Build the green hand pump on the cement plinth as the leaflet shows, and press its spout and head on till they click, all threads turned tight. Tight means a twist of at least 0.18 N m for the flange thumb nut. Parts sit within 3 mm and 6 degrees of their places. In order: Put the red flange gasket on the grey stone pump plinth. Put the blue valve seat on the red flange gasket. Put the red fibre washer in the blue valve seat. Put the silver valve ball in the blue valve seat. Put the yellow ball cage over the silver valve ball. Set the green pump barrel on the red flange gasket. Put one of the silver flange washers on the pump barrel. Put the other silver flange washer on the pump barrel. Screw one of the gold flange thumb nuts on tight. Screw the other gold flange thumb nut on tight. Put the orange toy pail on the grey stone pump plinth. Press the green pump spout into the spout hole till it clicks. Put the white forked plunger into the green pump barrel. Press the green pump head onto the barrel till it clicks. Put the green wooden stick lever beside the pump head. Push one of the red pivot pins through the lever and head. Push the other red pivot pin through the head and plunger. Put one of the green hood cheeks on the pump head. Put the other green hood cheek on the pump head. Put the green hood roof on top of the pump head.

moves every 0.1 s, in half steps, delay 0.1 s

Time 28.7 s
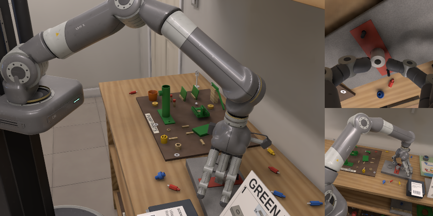C528 R542654444489599503462499407024t500475657i530616665m500522660r470625657e478547498

hold
Ri500505496
Ri500505496
Ri500505496
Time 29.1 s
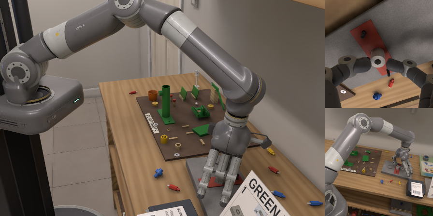C528 R542654444489599503462499407024t500475657i530620661m500522660r470625657e478547498

Ri500504496
Ri500503497
hold
hold
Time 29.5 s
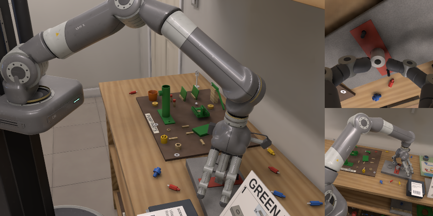C528 R542654444489599503462499407024t500475657i530624657m500522660r470625657e478547498

hold
R500480502
R499462506498500500500
R493452514489498498500
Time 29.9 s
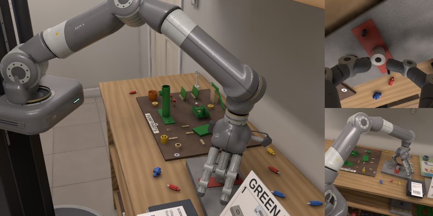C528 R542650445489599503462498407024t500475657i530624657m500522660r470625657e477545499

R482456520481498496500
R464468524474502491500
R445488518469506490500
R425510512473510489500
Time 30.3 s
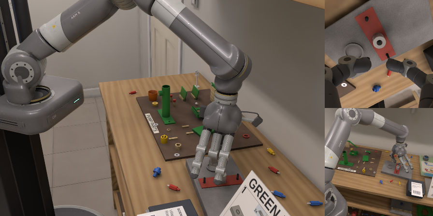C528 R534644449495599485460484410024t500475657i530625657m500522660r470625657e469533515

R413528507481512490500
R408540500496516493500
R411544495511518494500
R426544490520518498500
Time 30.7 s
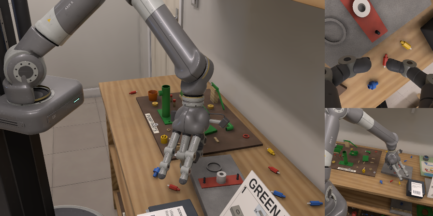C528 R515651449500598481449484415024t500475657i530625657m500522660r470625657e461525519

R442542488524516499500
R466538487523512501500
R484530485516508500500
R496518491508504500500
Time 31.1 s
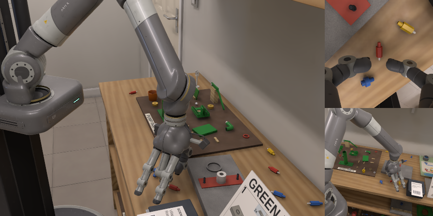C528 R507660446499600497441497419024t500475657i530625657m500522660r470625657e463525507

hold
R498500500
hold
hold
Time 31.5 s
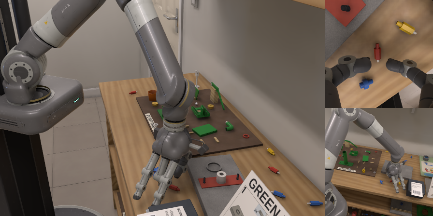C528 R507661446498600498441497419024t500475657i530625657m500522660r470625657e463526506

hold
R502512500500496500500
R504524499500494500500
R504530499
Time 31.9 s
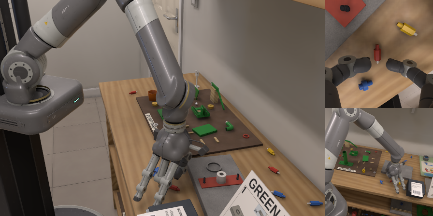C528 R507663446498600498443497418024t500475657i530625657m500522660r470625657e465527505

R502528500500498500500
R500522500500498500500
R500516500t500504501m500495500
Rt500505501
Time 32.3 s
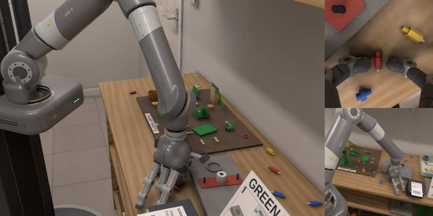C528 R507668446498600498444497417022t500476657i530625657m500522660r470625657e467530504

Rm500494500
Rt500504500m500494500
Rt500503500m500495500
Rt500503500m500494500
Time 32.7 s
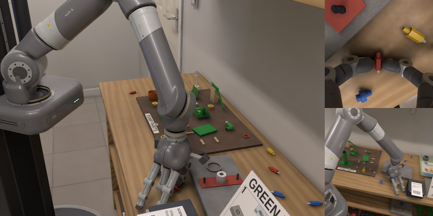C528 R507668446498600498444497417011t500481658i530625657m500514661r470625657e467530504

Rt500503500m500494500
Rt500500499m500498499
Rt500501499i500495504m500496497r500495504
Rt500502498i500493506r500493506
R500502500500504500500t500504499i500493506m500494497r500493506
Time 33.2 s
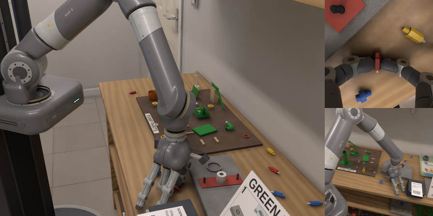C528 R507668446498600498444497417008t500481657i530621660m500512660r470621660e467530504

R497498503500522500500i500492506m500495498r500492506
R493494504500540500500i500492506r500492506
R487496507500552500500i500492506r500492506
R484500510500554500500i500492505r500492505
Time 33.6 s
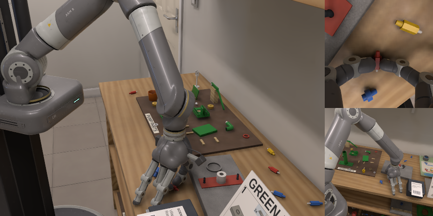C528 R506668446498600499424498435005t500483658i530612667m500511660r470612667e467531508

R486504509500542500500t500503499i500492505m500495498r500492505
R492506508500528500500
R495508505502516500500i500492504r500493504e506510511
Re505506503
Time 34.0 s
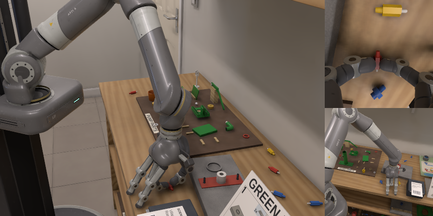C528 R504668447497600498411496455004t500483658i530608670m500511660r470608669e469533512

hold
Ri500493504r500493504
Rt500502499i500496502m500496499r500495503
Rt500501500i500499501m500499500r500499501
Rt500499500i500501500m500501500r500501500
Rt500497500m500502500
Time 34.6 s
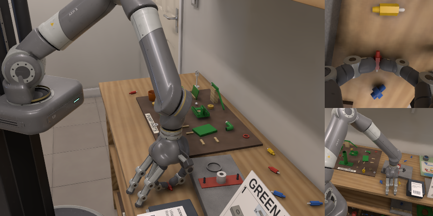C528 R503668447496600498411495455005t500483658i530607670m500511660r470608670e469533513

Rt500496500i500499500m500504500
Rt500495500i500499500m500505500r500500499
Rt500494500i500506496m500508500r500506495
Rt500498500i500511492m500506500r500510492
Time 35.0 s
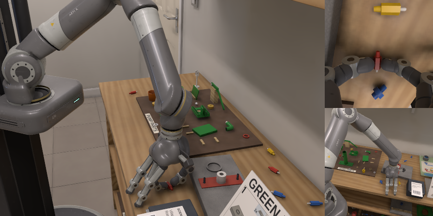C528 R504668448496600498411496455013t500479658i530609668m500515660r470610668e469533513

Ri500511492r500514489
Ri500513489r500512491
R500496500i500507495r500506495
R500478500i500504497
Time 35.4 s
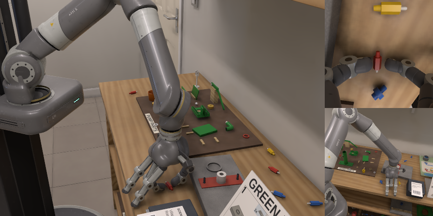C528 R503668448497600499411497455019t500477657i530622658m500520660r470624657e469533512

R500456498
R500442500
R500436500i500502498
R500440500
